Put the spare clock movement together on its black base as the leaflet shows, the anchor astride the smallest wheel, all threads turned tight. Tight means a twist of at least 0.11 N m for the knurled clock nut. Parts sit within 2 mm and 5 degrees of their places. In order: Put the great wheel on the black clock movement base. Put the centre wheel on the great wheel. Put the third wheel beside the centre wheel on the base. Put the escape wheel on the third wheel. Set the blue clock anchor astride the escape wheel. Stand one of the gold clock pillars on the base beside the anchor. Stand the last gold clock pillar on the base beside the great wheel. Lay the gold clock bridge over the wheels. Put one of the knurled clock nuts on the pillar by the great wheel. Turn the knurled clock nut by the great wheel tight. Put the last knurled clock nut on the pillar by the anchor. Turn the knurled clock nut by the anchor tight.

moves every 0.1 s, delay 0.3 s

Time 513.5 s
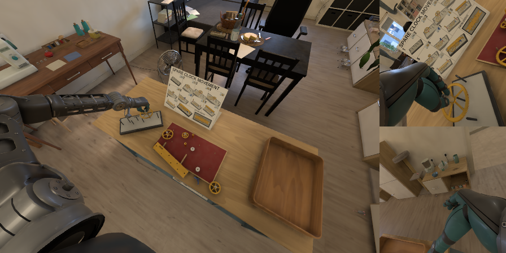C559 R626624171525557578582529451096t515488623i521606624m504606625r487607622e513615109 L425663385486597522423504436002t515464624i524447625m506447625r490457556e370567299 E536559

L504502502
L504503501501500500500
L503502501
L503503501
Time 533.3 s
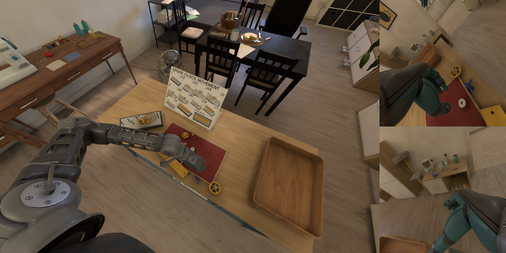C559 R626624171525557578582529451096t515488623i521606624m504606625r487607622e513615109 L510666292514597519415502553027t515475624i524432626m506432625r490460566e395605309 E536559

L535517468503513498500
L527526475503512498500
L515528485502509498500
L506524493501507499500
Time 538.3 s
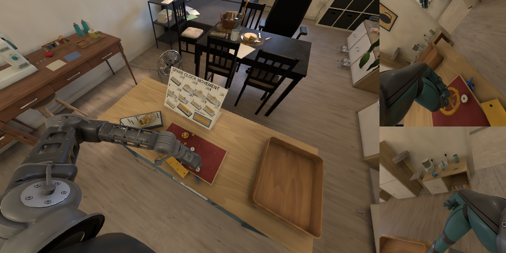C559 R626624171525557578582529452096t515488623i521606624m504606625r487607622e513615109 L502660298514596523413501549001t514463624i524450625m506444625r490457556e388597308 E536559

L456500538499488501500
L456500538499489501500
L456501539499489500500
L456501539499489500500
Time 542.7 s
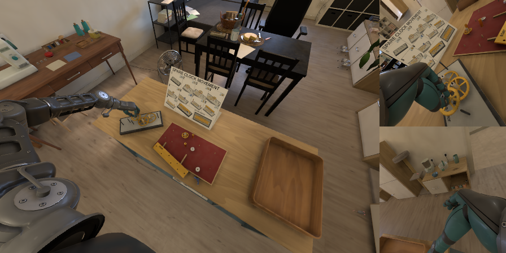C559 R626624171525557578582529451096t515488623i521606624m504606625r487607622e513615109 L406671379499599511406502466001t514463624i524450625m505444625r490457556e370572298 E536559

L500506499
L500506499
L500506500
L500506500
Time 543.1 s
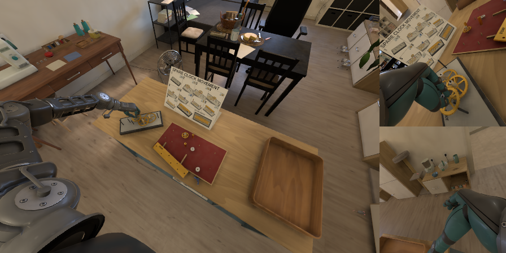C559 R626624171525557578582529451096t515488623i521606624m504606625r487607622e513615109 L406674379498599511406502466001t514463624i524450625m505444625r490457556e370574299 E536559

L500505500
L500505500
L500506500
hold
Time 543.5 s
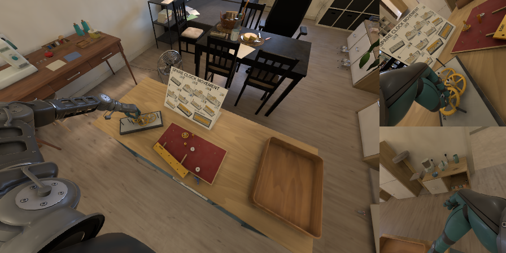C559 R626624171525557578582529451096t515488623i521606624m504606625r487607622e513615109 L406676379498599511406502466001t514463624i523450625m505444625r490457556e371575300 E536559

hold
hold
L500501500t499493498
Lt500497500i500501500m500503499
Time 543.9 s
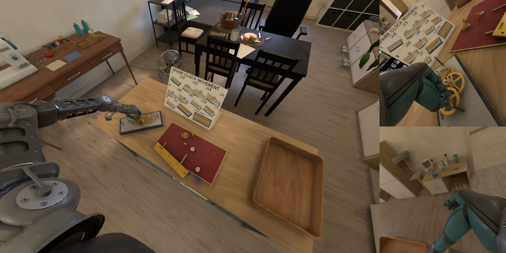C559 R626624171525557578582529451096t515488623i521606624m504606625r487607622e513615109 L406678379498599511406502466001t514463624i523450625m505444625r490457556e372576300 E536559

L500500499t500501500i500499500m500499500
Lt500502500i500496500m500497500
Lt500504499i501492501m500495500
Lt500512500i502483500m500489500r500502504
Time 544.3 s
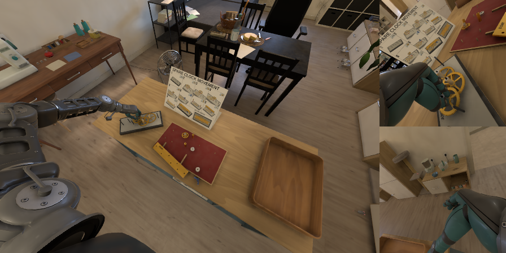C559 R626624171525557578582529451096t515488623i521606624m504606625r487607622e513615109 L406678379498599511406502466002t514464624i524450625m505444625r490457556e372576300 E536559

Lt501508501i500485500m500490500r500503506
Lm501495500r500503507
Li499497500r500501506
hold
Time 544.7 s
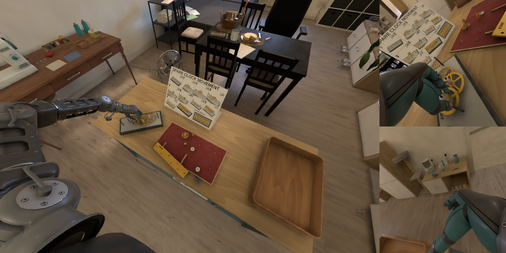C559 R626624171525557578582529451096t515488623i521606624m504606625r487607622e513615109 L406678379498599511406502466021t514472624i525438626m505434625r490458558e372576300 E536559

hold
L500499501r500500501
L500498501
L500490500
L501481499
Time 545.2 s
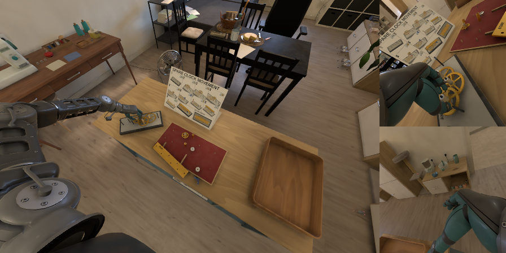C559 R626624171525557578582529451096t515488623i521606624m504606625r487607622e513615109 L406678379498599511406502466027t515474625i524432625m506432625r490460565e372576300 E536559

L510474497501502500500
L523472492502505501500
L539479486503507501500
L549489482504508501500
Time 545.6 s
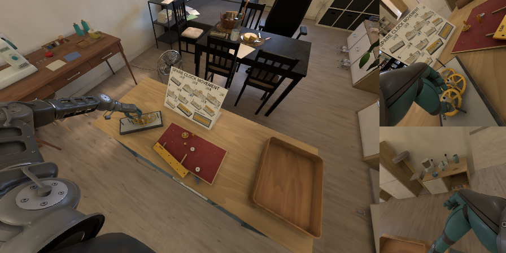C559 R626624171525557578582529451096t515488623i521606624m504606625r487607622e513615109 L406675379498599511406502466027t515474625i524432625m506432625r490460566e370574299 E536559

L555497480505509501500
L557499480505510501500
L557500480504510501500
L556500480504509501500
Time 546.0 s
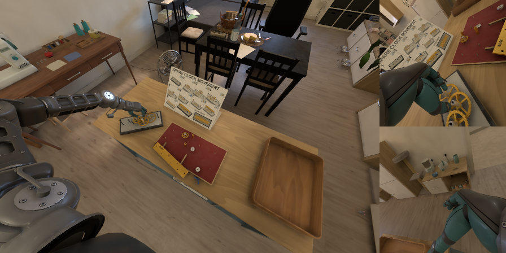C559 R626624171525557578582529451096t515488623i521606624m504606625r487607622e513615109 L420666374498599515403502474027t515474625i524432625m506432625r490460566e368569296 E536559

L557499480505509501500
L557499480505509500500
L556499480505509500500
L556500480505509500500
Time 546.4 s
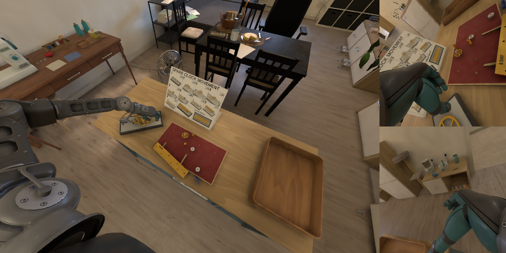C559 R626624171525557578582529451096t515488623i521606624m504606625r487607622e513615109 L443666367498598522401501488027t515474625i524432625m506432625r490460566e370572299 E536559

L556501480505509500500e520519516
L555502481505509500500
L551508482505509500500
L544517484504509500500
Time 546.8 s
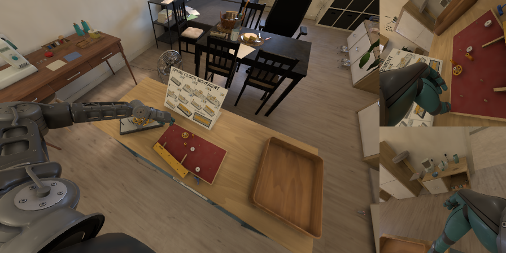C559 R626624171525557578582529451096t515488623i521606624m504606625r487607622e513615109 L469666358501596529400501502027t515474625i524432625m506432625r490460566e378581305 E536559

L530523488503507500500
L516524494503505500500
L504517498
L500508499
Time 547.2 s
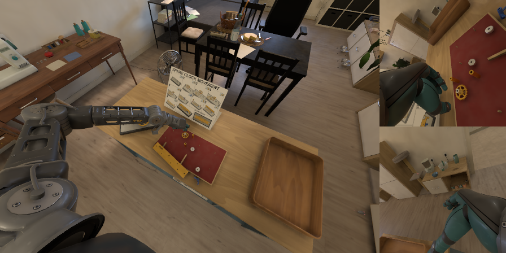C559 R626624171525557578582529451096t515488623i521606624m504606625r487607622e513615109 L488669352505594534401500513027t515474625i524432625m506432625r490460566e386588310 E536559

hold
hold
L500506501500501500500t500495500i500504500m500504500
L499512501t500493500i500505500m500505500
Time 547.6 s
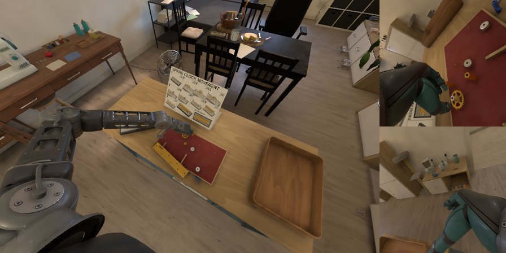C559 R626624171525557578582529451096t515488623i521606624m504606625r487607622e513615109 L492676350506593536402500518027t515474625i524432625m506432625r490460566e390593311 E536559

L500515500i500505500m500505500
L500514500t500494500i500506500m500505500
L500512501t500494500i500506500m500505500
L500508500t500494500i500506500m500505500
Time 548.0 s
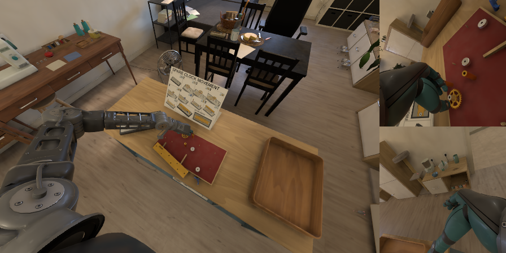C559 R626624171525557578582529451096t515488623i521606624m504606625r487607622e513615109 L492679350507593536402500519018t515469625i524436626m506436625r490460566e390594311 E536559

L500504500t500494500i500506500m500505500
Lt500499500i500501500m500505500
Lt501495498i499502499m500501499
Lt501489496i499504498m500502498r500500499
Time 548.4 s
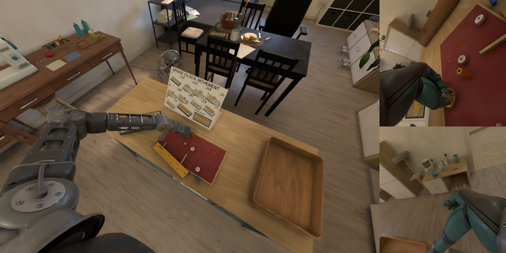C559 R626624171525557578582529451096t515488623i521606624m504606625r487607622e513615109 L492684350507593536402500519006t515463625i524442626m506442626r490460566e392596311 E536559

Lt502485495i499506498m499504498r500500497
Lm499505498
Lt502488496i498507498r500500497
Lt501489496m500505497r500500497
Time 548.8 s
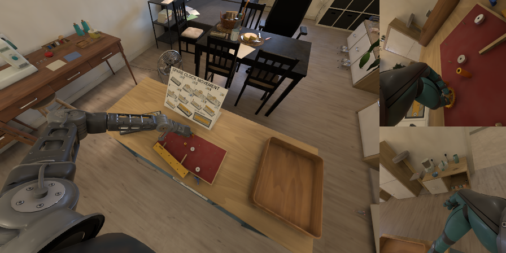C559 R626624171525557578582529451096t515488623i521606624m504606625r487607622e513615109 L492684350507593536402500519004t515462625i524443626m507442625r490460565e392596311 E536559

Li498507497
Lr500500497
hold
L500500500500500499500r500499497
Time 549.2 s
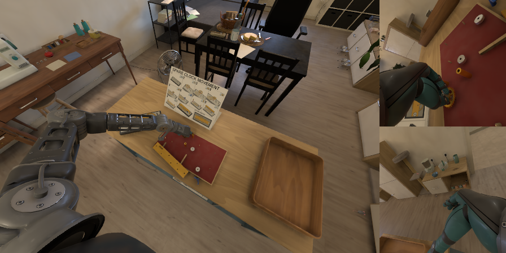C559 R626624171525557578582529451096t515488623i521606624m504606625r487607622e513615109 L492684350507593536402500519003t515461624i524443626m506443625r490460561e392596311 E536559

hold
hold
L500493501r500499499
L500485501
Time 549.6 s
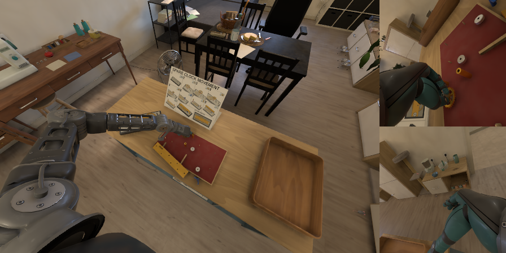C559 R626624171525557578582529451096t515488623i521606624m504606625r487607622e513615109 L492684350507593536402500519003t515461624i524443625m506443625r490459558e392596311 E536559

L500475501500497500500
L498468501499494500500r500499499
L490460503499490500500
L480457505499487500500
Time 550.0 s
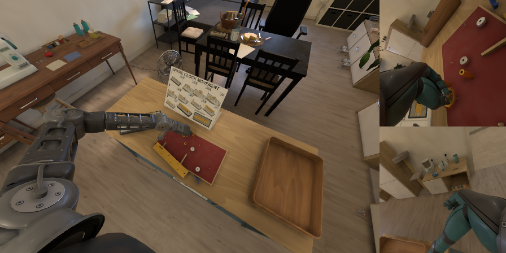C559 R626624171525557578582529451096t515488623i521606624m504606625r487607622e513615109 L492680350507593536402501518003t515461624i524443625m506443625r490458556e391595311 E536559

L466465508499485500500
L455477511498484500500
L448489512498484499500
L446496513499484499500
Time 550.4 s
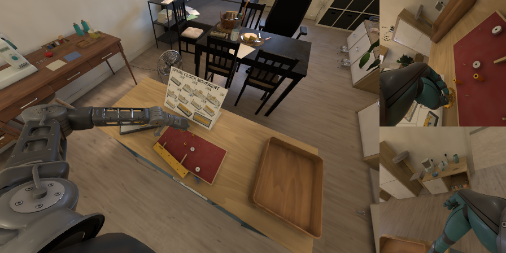C559 R626624171525557578582529451096t515488623i521606624m504606625r487607622e513615109 L486664352502593536400501503003t515461624i524443625m506443625r490457555e384588309 E536559

L445500513499484499500
L445501513499484500500
L445501514499484500500
L445500514499484499500
